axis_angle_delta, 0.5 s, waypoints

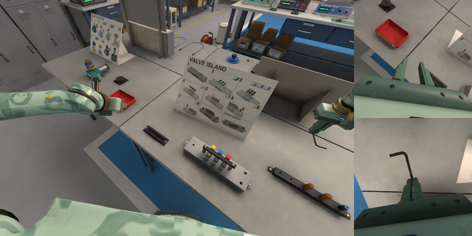R 521 -507 138, 0 0 -100, 25 97 0, 4. L 503 322 175, 64 0 -77, 0 -100 0, 30. Base. Camera 138 13 601, 61 9 -79, 15 -99 0

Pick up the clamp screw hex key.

right position: -0.1 -0.1 0.0; rotation: 0.64 -0.76 -0.09 0.2; gripper: 0.0
left position: -0.1 -0.1 0.1; rotation: 0.68 -0.73 0.10 0.1
base: -4.1 -4.5 -11.6
